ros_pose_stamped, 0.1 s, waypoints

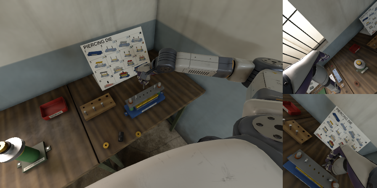R 517 -223 1026, 1 0 -100, 95 30 1, 3, tips 15 37 124, 24 55 125, 6 56 125, -10 42 58, -22 41 53. L 358 515 1380, 0 0 -100, -100 0 0, 96, tips 15 12 123, 21 -106 124, 4 -106 125, -13 -107 122, -28 -104 102. Base. Head -24 53. Camera 118 -30 1513, 55 -24 -80, -41 -91 0
right_pose: {position: {x: 0.5167, y: -0.2234, z: 1.0255}, orientation: {x: 0.590, y: 0.808, z: 0.003, w: 0.001}}
right_gripper: {position: 0.0034}
right_thumb: {thumb_x: 0.0154, thumb_y: 0.0371, thumb_z: 0.1241}
right_index: {index_x: 0.0239, index_y: 0.0549, index_z: 0.1254}
right_middle: {middle_x: 0.0056, middle_y: 0.0560, middle_z: 0.1251}
right_ring: {ring_x: -0.0103, ring_y: 0.0422, ring_z: 0.0582}
right_little: {little_x: -0.0218, little_y: 0.0412, little_z: 0.0530}
left_pose: {position: {x: 0.3578, y: 0.5146, z: 1.3798}, orientation: {x: 0.707, y: -0.707, z: 0.001, w: 0.000}}
left_gripper: {position: 0.0960}
left_thumb: {thumb_x: 0.0150, thumb_y: 0.0120, thumb_z: 0.1231}
left_index: {index_x: 0.0211, index_y: -0.1057, index_z: 0.1242}
left_middle: {middle_x: 0.0040, middle_y: -0.1062, middle_z: 0.1253}
left_ring: {ring_x: -0.0125, ring_y: -0.1069, ring_z: 0.1215}
left_little: {little_x: -0.0281, little_y: -0.1044, little_z: 0.1022}
base: {forward: 0.0000, left: 0.0000, turn_left: 0.000}
head: {pan: -0.420, tilt: 0.929}

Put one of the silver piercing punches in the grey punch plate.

right_pose: {position: {x: 0.5025, y: -0.2554, z: 1.0255}, orientation: {x: 0.576, y: 0.818, z: 0.002, w: -0.003}}
right_gripper: {position: 0.0000}
right_thumb: {thumb_x: 0.0164, thumb_y: 0.0411, thumb_z: 0.1231}
right_index: {index_x: 0.0229, index_y: 0.0511, index_z: 0.1239}
right_middle: {middle_x: 0.0056, middle_y: 0.0540, middle_z: 0.1241}
right_ring: {ring_x: -0.0106, ring_y: 0.0423, ring_z: 0.0581}
right_little: {little_x: -0.0215, little_y: 0.0412, little_z: 0.0529}
left_pose: {position: {x: 0.3573, y: 0.5145, z: 1.3801}, orientation: {x: 0.707, y: -0.707, z: 0.000, w: 0.000}}
base: {forward: 0.0001, left: -0.0003, turn_left: 0.000}
